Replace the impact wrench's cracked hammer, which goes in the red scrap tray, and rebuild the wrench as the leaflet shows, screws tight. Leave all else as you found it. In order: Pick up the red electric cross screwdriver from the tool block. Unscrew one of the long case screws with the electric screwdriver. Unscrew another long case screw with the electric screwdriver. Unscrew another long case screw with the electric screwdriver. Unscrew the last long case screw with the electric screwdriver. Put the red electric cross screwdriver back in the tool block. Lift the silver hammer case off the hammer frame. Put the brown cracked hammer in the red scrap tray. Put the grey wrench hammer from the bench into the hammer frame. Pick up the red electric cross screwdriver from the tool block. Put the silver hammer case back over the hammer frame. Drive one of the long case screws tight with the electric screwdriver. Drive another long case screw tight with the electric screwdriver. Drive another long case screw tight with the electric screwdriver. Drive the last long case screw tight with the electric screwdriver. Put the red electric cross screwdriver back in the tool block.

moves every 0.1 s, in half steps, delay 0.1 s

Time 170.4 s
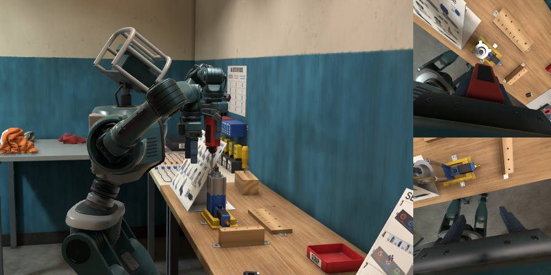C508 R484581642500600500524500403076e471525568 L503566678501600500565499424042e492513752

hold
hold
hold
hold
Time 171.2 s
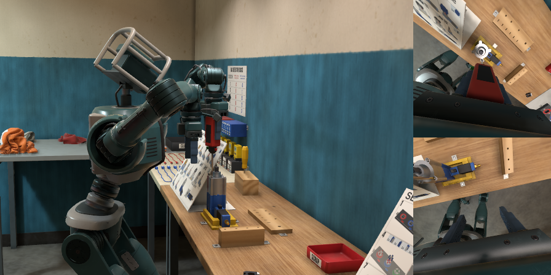C508 R484581642500600500524500403076e471525568 L503566678501600499565499424042e492513752

L515472504
L542468511e498498500
L562482514e506506501
L556508513e512514502
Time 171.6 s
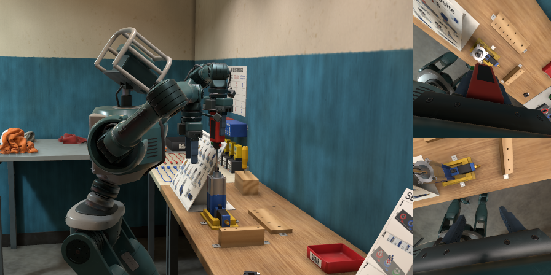C508 R484581642500600500524500403076e470525568 L511562680500600500565500424042e493514752

L533526508e512514502
L510536503e509512505
L500536500e508510503
L500524500
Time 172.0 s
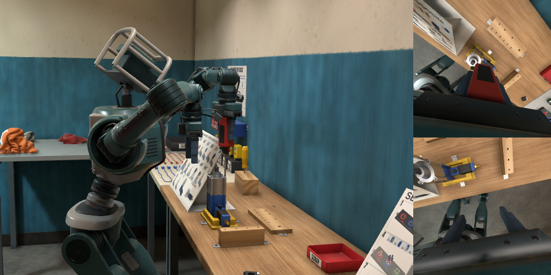C508 R484581642500600500524500403076e471525568 L515567681501600499565499424042e495517753

hold
hold
hold
hold
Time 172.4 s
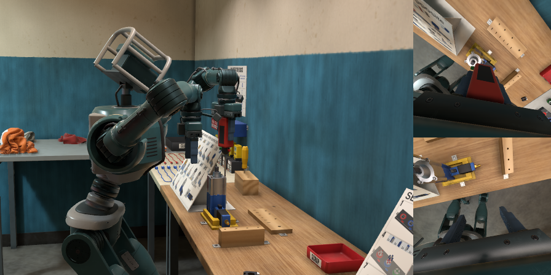C508 R484581642500600500524500403076e471525568 L515567681500600500565499424042e495517753

hold
L502520500
hold
hold
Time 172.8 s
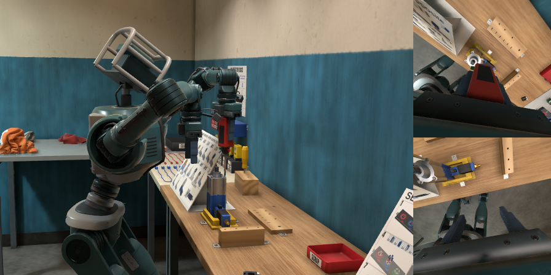C508 R484581642500600500524500403076e471525568 L515567681500600500565499424042e495517753

hold
hold
hold
hold
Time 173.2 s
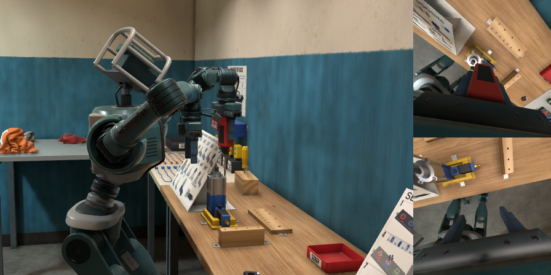C508 R484581642500600500524500403076e471525568 L515567681501600500565499424042e495517753

hold
L502522500
hold
hold
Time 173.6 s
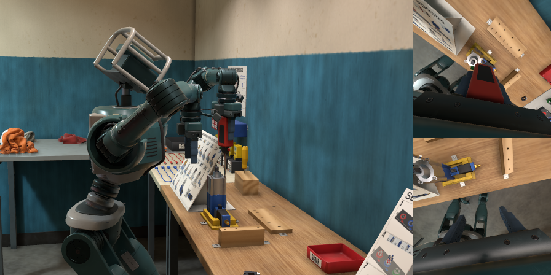C508 R484581642500600500524500403076e471525568 L515567681500600500565500424041e495517752

hold
hold
L502520500
hold
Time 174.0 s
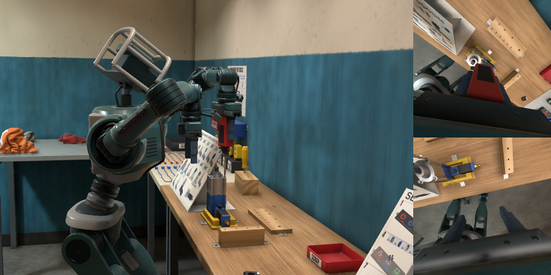C508 R484581642500600500524500403076e471525568 L515567681500600500565499424042e495517753

hold
hold
hold
hold
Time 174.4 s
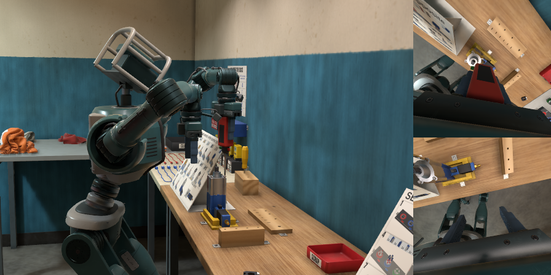C508 R484581642500600500524500403076e471525568 L515566681500600500565499424042e495516752

hold
hold
hold
hold
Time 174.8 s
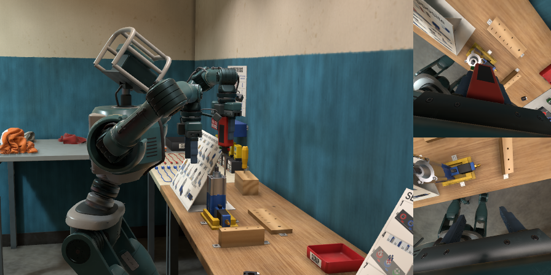C508 R484581642500600500524500403076e471525568 L515566681500600500565499424042e495516752

L502518502
L501494504
L500472512
L491466541e480492535
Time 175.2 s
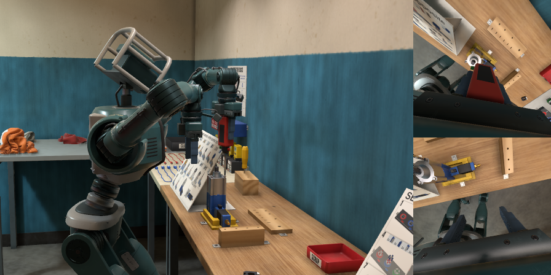C508 R485581642500600500524501403076e471525568 L515565682500600500565500424042e494516753

L482480565e475498558
L485508558e483508555
L494524531e496510531
L499536510e504512514
